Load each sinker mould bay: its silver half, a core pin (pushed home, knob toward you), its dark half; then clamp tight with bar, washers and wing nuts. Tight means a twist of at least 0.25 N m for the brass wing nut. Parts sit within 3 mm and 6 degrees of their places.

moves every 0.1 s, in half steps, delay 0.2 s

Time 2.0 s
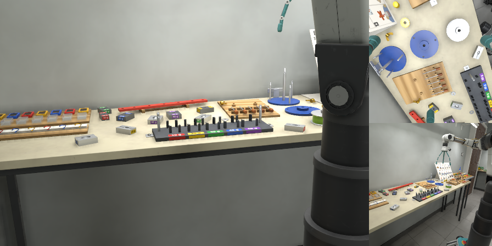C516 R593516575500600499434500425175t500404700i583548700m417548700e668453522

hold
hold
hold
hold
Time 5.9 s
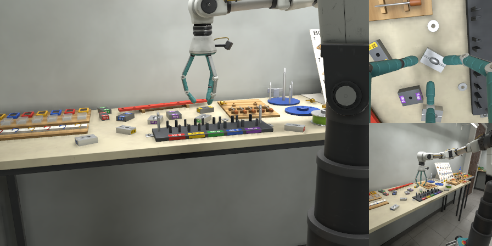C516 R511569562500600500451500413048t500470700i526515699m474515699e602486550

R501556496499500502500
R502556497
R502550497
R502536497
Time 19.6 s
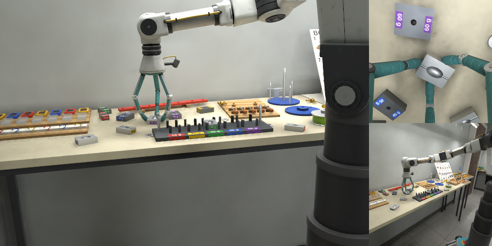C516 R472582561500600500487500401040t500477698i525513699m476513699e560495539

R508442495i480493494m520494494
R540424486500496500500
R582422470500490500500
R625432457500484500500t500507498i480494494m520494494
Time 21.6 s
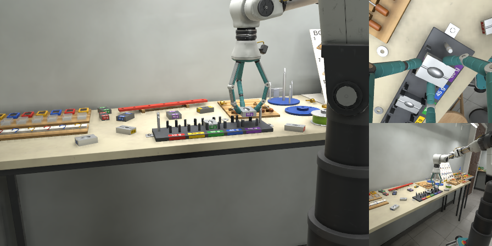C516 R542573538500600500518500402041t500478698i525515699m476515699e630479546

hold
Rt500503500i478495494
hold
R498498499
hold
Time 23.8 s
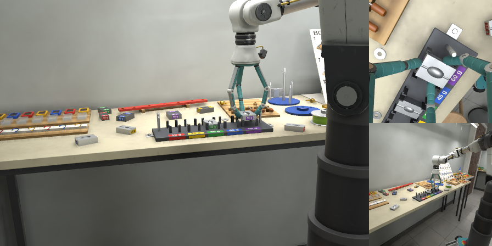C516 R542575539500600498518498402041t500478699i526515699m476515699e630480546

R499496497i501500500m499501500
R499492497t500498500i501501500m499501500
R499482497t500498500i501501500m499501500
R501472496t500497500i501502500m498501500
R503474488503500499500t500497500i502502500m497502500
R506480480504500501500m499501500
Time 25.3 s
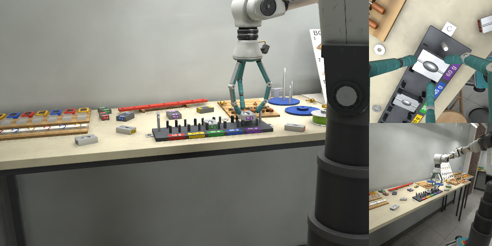C516 R542571537499600500518500402051t500468699i528516699m472516699e631479545

Rt500513496i483491495m516490495
R499498497t500502500i498499500m502499500
R499500497t500502501i498499501m502499501
R499502497t500500502
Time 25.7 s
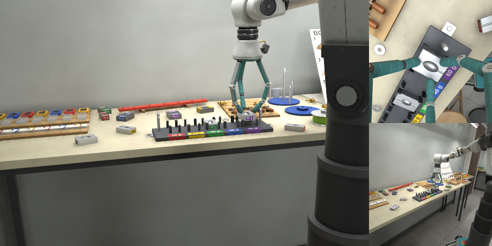C516 R542571537499600500518500402025t500479697i516509697m484509697e631479545

R499506497t500516495i479487492m521488492
R499508497t500501500i499499500m501500500
R499512497t500497502
R502516497t500493503
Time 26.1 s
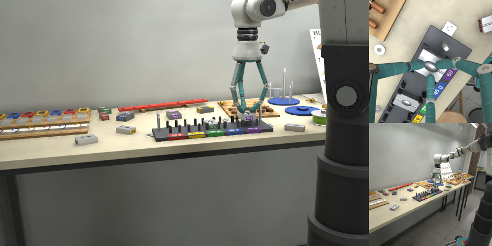C516 R542572537499600500518500402008t500486697i507504695m493504695e631479545

R502522497t500496501i505503502m494503502
R502530497t500496501i505503502
R502536497t500495502i506504503m494503503
R502536497t500494502m493503503
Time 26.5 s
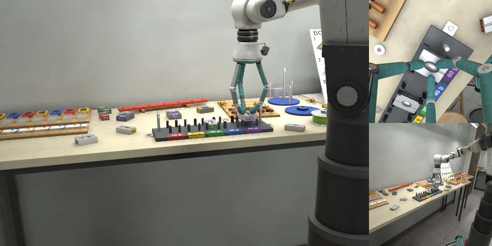C516 R542573537499600501518501402022t500482698i515508698m486509698e631480545

R502530497i507505503m492504503
Rt500494502i508505503m492503503
Rm492503503
Rt500494502i509506504m492503503
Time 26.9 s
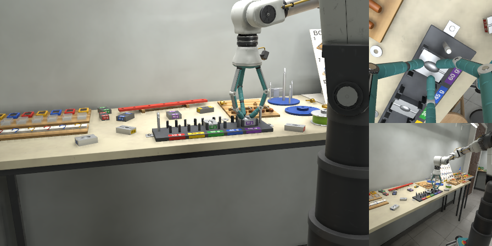C516 R542576537499600501518501402025t500480699i515508698m484510699e630481545

Ri510506504
hold
Ri510506503m493503502
R502510497t500494501i511507503m492504502
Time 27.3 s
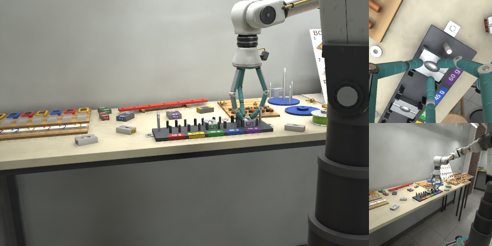C516 R542576537499600501518501402029t500479700i517510699m482511700e630481545

R503488495t500487500i516510502m486507501
R506466487498496499500t500486500i517510502m485507501
R514460459500484500500t500496499i516510502m495503499
R526464431500470500500t500504499i503502500
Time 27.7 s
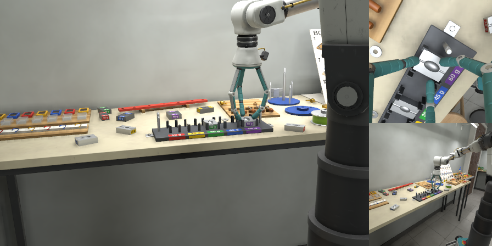C516 R542576537500600500518500402056t500466700i530517701m469516701e631481545

R542480413501456498500i493496499m505498499
R556496414500444500500t500503500i490494498m505498499
R575506444500438500500
R588512478500436500500m503499500
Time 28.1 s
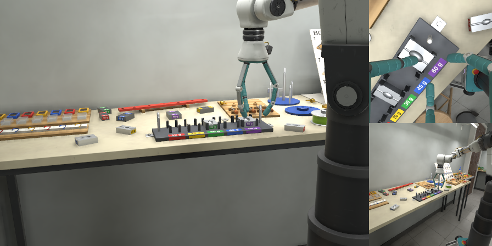C516 R547572526500600500537500407050t500470699i528517700m472515700e634479544

R590514504498440499500i499499500e585452465
R582514517498446499500e578452465
R578512520498450499500e567446467
R574510522500452500500
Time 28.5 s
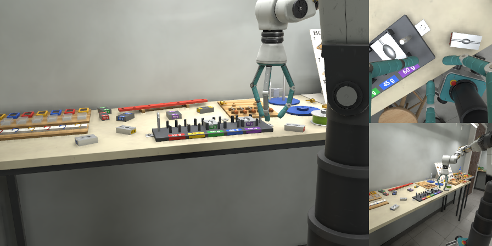C516 R560574524500600499565500424045t500471699i525515699m475515700e646473540

R575510520502452501500
R560506515502462501500
hold
hold
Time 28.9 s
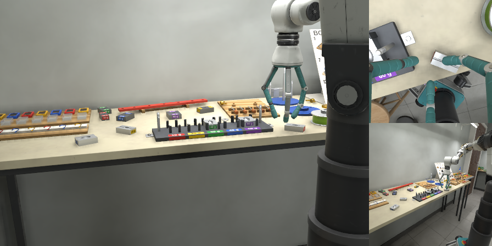C516 R571576528500600499581500442045t500471699i525515699m475514700e654464536

hold
hold
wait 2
R502510494500496500500
R503524492500494500500
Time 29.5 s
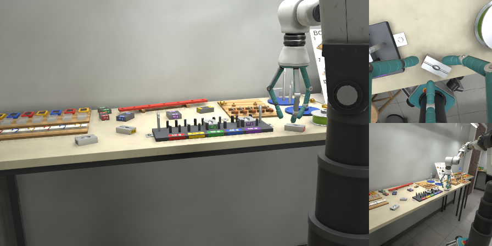C516 R573576528500600500584500446045t500471699i525515699m475514700e655462535

R504534491
R503536492500496500500
R502526497
hold
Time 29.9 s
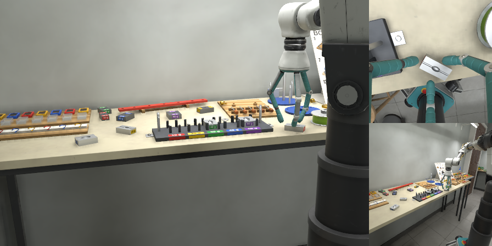C516 R574580527500600499585500448045t500471699i525515699m475514700e654464535

hold
hold
hold
Rt500505500i494497500m505497500
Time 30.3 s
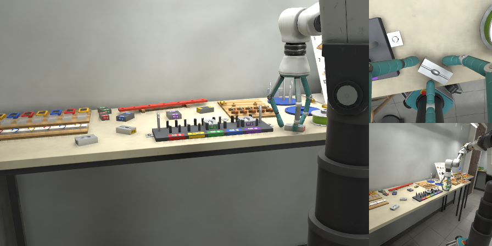C516 R574582527500600500586500448045t500471699i525515699m475514700e654465536

Ri496498502m504498502
Ri496498501m504498501
Ri496497501m504497501
Ri494496500m506496500
Ri494497500m506496500
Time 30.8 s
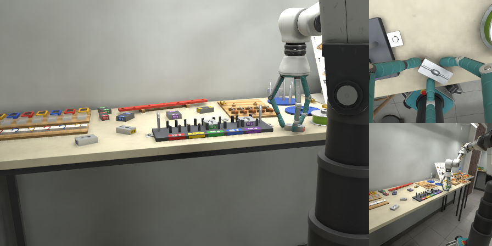C516 R574582527500600499586500448033t500476699i519511701m481511701e654465536

Ri493497499m507497499
Ri493497499m508497499
Ri493497499
hold
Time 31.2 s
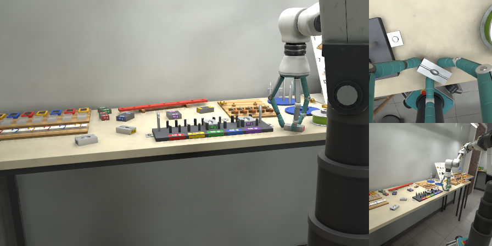C516 R574582527500600499586500448030t500475700i518509702m482509702e654465536

Rt500501500i492498499
Rt500502500
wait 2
R498472503
R495446511500502500500
R488422540500506500500
R479414565501512498500
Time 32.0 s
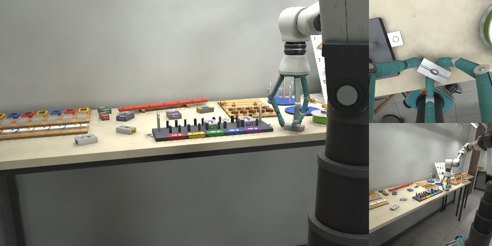C516 R574580528500600499586500448030t500475700i518509703m482509702e654464535

R458414580500518500500
R435420577500524500500
R407430559500530500500
R385444537500534500500
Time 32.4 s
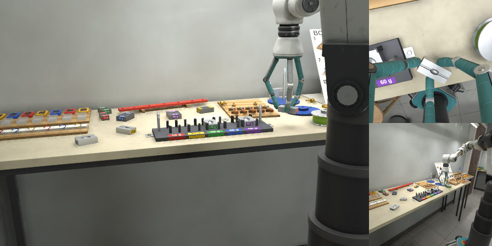C516 R569567539500600500581500442030t500475700i517509703m482509702e654461535

R364462512501540498500
R349478490501544498500
R339494472501546498500e358610542
R334506462502546501500
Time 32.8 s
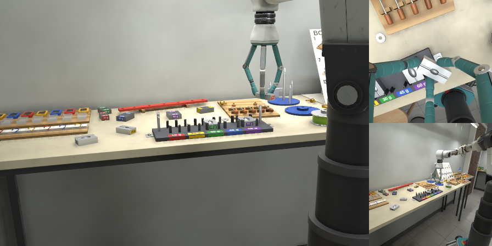C516 R550561543500600499568499427030t500475700i518509703m482509702e640475542

R333516456502544501500
R334520454502542501500
R335524453502542501500
R334524454502542501500
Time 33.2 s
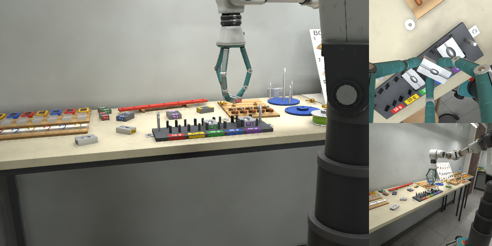C516 R524563538500600499549500413030t500475700i517509703m482509702e615491546

R337526454502542501500
R343526455502540501500
R369532463502532501500
R404536471501524503500
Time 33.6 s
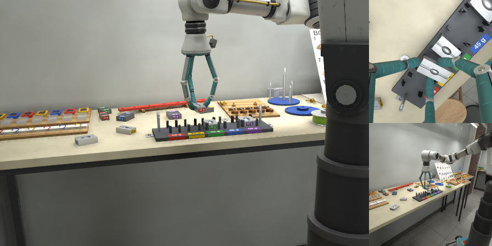C516 R499567532500600500528500404030t500475700i517509703m482509702e589502543

R444530483
hold
hold
hold
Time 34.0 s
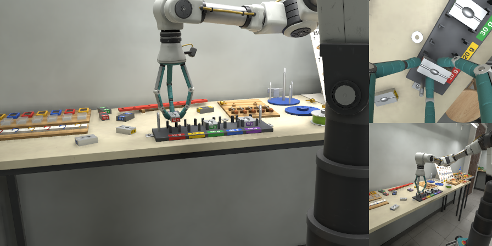C516 R487572528499600500518500402030t500475700i517509703m482509702e578506539

R501498496
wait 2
R501500498498500496500
R501504498496500495500
R498506499
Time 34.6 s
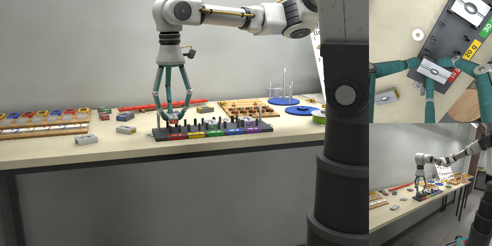C516 R487572528499600500518500402030t500475700i517509703m482509702e578506539

R498504499497500498500
R499504497
R499504497
R501506496
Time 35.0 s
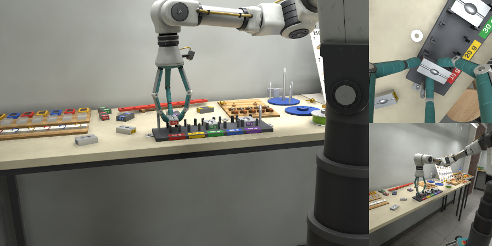C516 R487574528501600498518497402030t500475700i517509703m482509702e577506539

R499506497
hold
R499504497
R499502497
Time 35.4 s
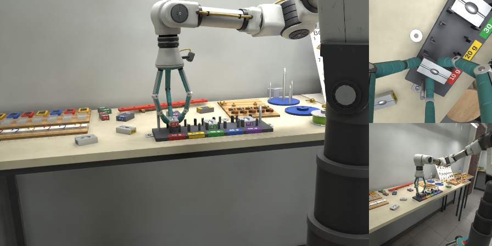C516 R487575528501600497518497402030t500475700i518509703m483509702e577507538

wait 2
Rt500500499i494498499m505499499
R499498497t500500499i498499500m502500500
R499496497t500499500i500501500m499500500
R501492498t500499501i501501500m499501500
R502482497t500498501i501501500m498501500
R502474497t500497500i502502499m498502499
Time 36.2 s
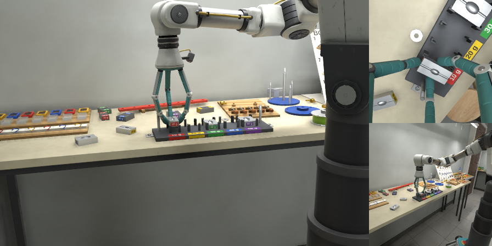C516 R487575528501600497518497402032t500474700i520509703m482509702e577507538

R502476489503500502500t500495500i504503499m495503499
R502482482505500503500i506505498m493505499
R502490482t500499500i503503498m496503499
Rt500502499i500501498m499501498
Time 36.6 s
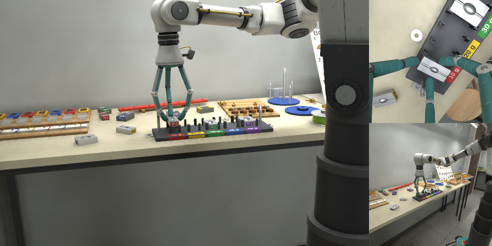C516 R487572528501600498518498402041t500470700i523512702m478511701e577506539

R502496494t500504500m501500499
Rm501500499
Rt500502500
Ri499500500m501500500
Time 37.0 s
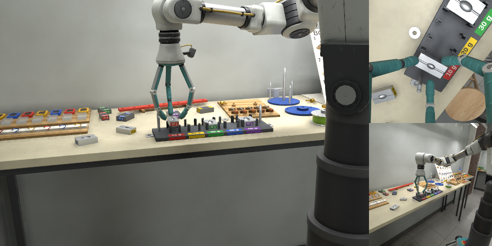C516 R487571526500600500518500402042t500472700i524513700m476513700e578506539

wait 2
Rt500506500i495497500m505497500
Rt500511500i490494500m509494500
Rt500512500i489493500m511494500
Rt500505498i492495497m508496497
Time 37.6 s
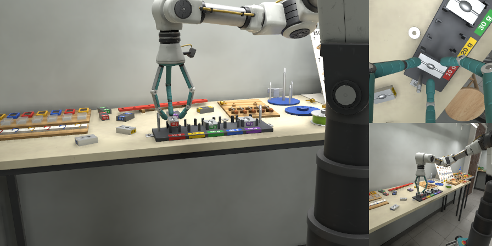C516 R487571526500600500518500402024t500482700i516509700m484509700e578506539

R499500497t500520492i474485488m526485488
R499502497t500502500i496498499m503498499
R499504497t500514496i482490493m517490493
R502506497t500508498i489494496m511495497
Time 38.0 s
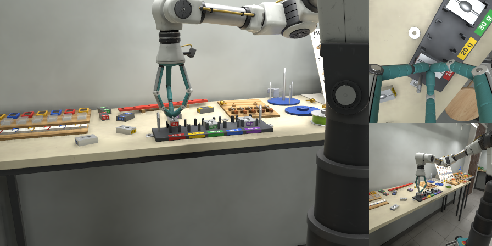C516 R487572526500600500518500402000t500492696i504502696m495502696e578506539

R502512497t500499501i500501501m500501501
R502516497t500495503i506505503m494504503
R501522498t500495502i506504502
R502528497501500498500t500495502i506504502m495504502
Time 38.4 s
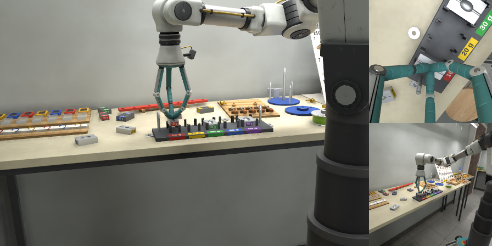C516 R487573526499600500518500402001t500492698i505502697m494503697e578507539

R502532497i506504503m495504503
R502530497t500496502i507504503
R502524497i507504503
Rt500497501i507504503m496503502
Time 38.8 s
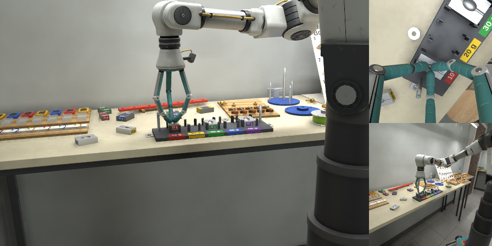C516 R487576527500600500518500402008t500489700i508505698m491505699e578508538

Rm496502502
Rt500496501i505503502m495502502
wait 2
R501488496t500490501i510506502m489506502
R501464496t500483501i517510502m483509502
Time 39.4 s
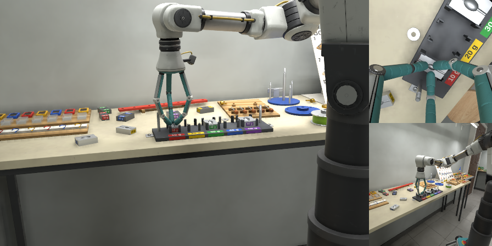C516 R487577527500600500518500402010t500489699i510506699m491506699e578508538

R497434498500496500500t500477500i522513501m477513501
R486410500500490500500t500491499i510506499m490506499
R453414506500470500500t500500499i499500499m500500499
R415432514500448500500t500505500i494497499m505497499
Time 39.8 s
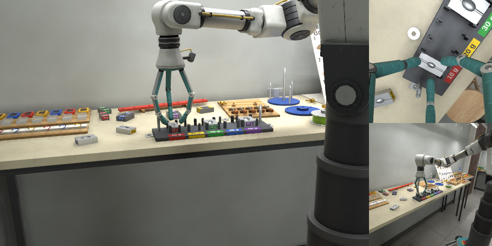C516 R487571527500600500519500402054t500467700i529517701m471517701e577506539

R380458523500426500500
R361482527500414500500
R358510527500412500500m501499500
R366532527502416501500
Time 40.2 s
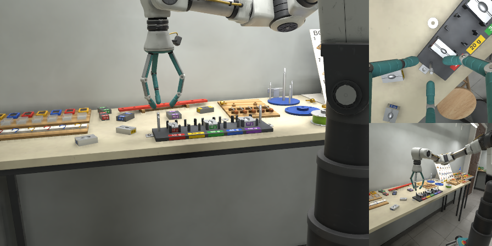C516 R474562529500600500544500410045t500471700i525515699m475515700e562499538

R388544522502430501500
R414542518502444504500
R447528511502464504500
R475516505
